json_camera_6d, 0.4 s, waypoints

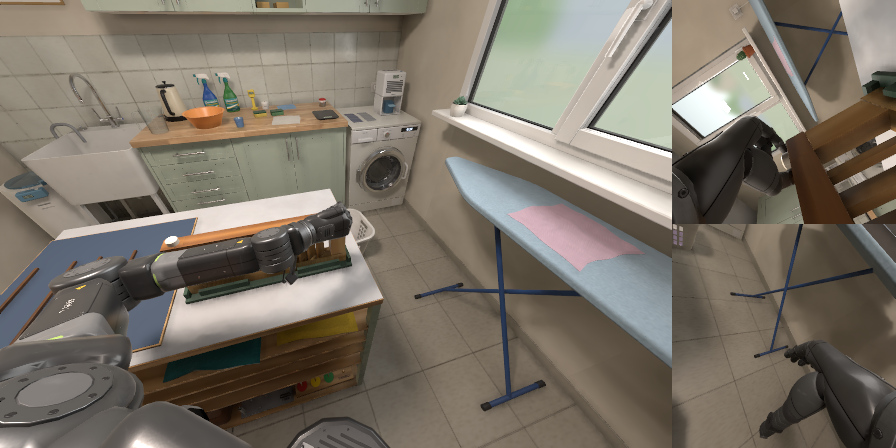R 452 582 480, 3 78 62, 60 -51 61, 96, tips 15 -12 123, 21 106 124, 4 106 125, -13 107 122, -28 104 102. L 3 -31 599, 10 -51 85, -99 -7 8, 15, tips 14 -26 124, 15 -67 125, 7 -45 63, -10 -42 56, -22 -42 51. Base. Head 20 40. Camera 1423, -1 -75 -66
{"right": {"position": [0.452, 0.582, 0.480], "rotation": [-0.796, -0.359, 0.487, 0.605, -0.509, 0.612], "gripper": 0.096, "thumb": [0.015, -0.012, 0.123], "index": [0.021, 0.106, 0.124], "middle": [0.004, 0.106, 0.125], "ring": [-0.013, 0.107, 0.122], "little": [-0.028, 0.104, 0.102]}, "left": {"position": [0.003, -0.031, 0.599], "rotation": [-0.019, 0.855, 0.519, -0.995, -0.068, 0.076], "gripper": 0.015, "thumb": [0.014, -0.026, 0.124], "index": [0.015, -0.067, 0.125], "middle": [0.007, -0.045, 0.063], "ring": [-0.010, -0.042, 0.056], "little": [-0.022, -0.042, 0.051]}, "base": [0.000, 0.000, 0.000], "head": [0.349, 0.698]}

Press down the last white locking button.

{"right": {"position": [0.452, 0.582, 0.480], "rotation": [-0.796, -0.359, 0.487, 0.605, -0.510, 0.612], "gripper": 0.096, "thumb": [0.015, -0.012, 0.123], "index": [0.021, 0.106, 0.124], "middle": [0.004, 0.106, 0.125], "ring": [-0.013, 0.107, 0.122], "little": [-0.028, 0.104, 0.102]}, "left": {"position": [0.006, -0.045, 0.588], "rotation": [-0.040, 0.946, 0.322, -0.995, -0.068, 0.077], "gripper": 0.021, "thumb": [0.015, -0.022, 0.124], "index": [0.015, -0.071, 0.125], "middle": [0.006, -0.043, 0.072], "ring": [-0.010, -0.040, 0.063], "little": [-0.021, -0.040, 0.057]}, "base": [0.000, 0.000, 0.000], "head": [0.350, 0.698]}
